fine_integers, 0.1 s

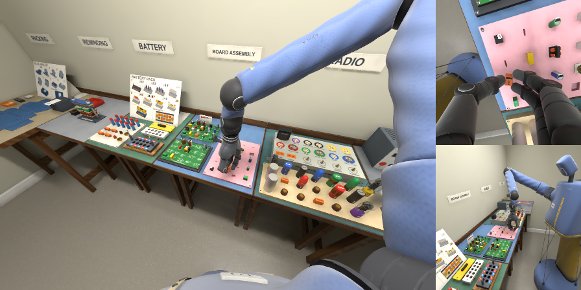R 550 -115 885, 0 0 -100, 71 -70 0, 11, tips 0 -17 177, 15 17 178, -15 16 179. Base. Head -7 43. Camera 137 -16 1425, 72 -9 -68, -12 -99 0
55016,-11500,88497,28969,12055,-10,1118,0,-1690,17675,1517,1723,17833,-1517,1633,17859,0,0,0,-1246,7495

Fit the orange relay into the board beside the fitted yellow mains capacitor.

56737,-8150,88589,30739,6246,14,0,0,-1312,17531,1517,1446,17732,-1517,1330,17763,0,-1,-3,-1227,7497
